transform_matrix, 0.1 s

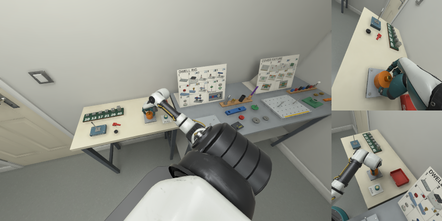R 490 -364 49, 0 -1 -100, 87 50 -1, 30, tips 16 16 124, 15 77 125, 6 45 63, -10 43 56, -22 41 51. Base. Head -47 49. Camera 45 -64 693, 44 -48 -76, -74 -68 0
matrix: -0.499 0.866 -0.004 0.490 0.866 0.499 -0.013 -0.364 -0.009 -0.010 -1.000 0.049; gripper: 0.030; thumb: 0.016 0.016 0.124; index: 0.015 0.077 0.125; middle: 0.006 0.045 0.063; ring: -0.010 0.043 0.056; little: -0.022 0.041 0.051
base: 0.000 0.000 0.000
head: -0.827 0.853

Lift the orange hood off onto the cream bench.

matrix: -0.838 0.545 -0.001 0.490 0.545 0.838 0.000 -0.365 0.001 -0.001 -1.000 0.053; gripper: 0.015; thumb: 0.017 0.048 0.115; index: 0.020 0.044 0.115; little: -0.021 0.041 0.051
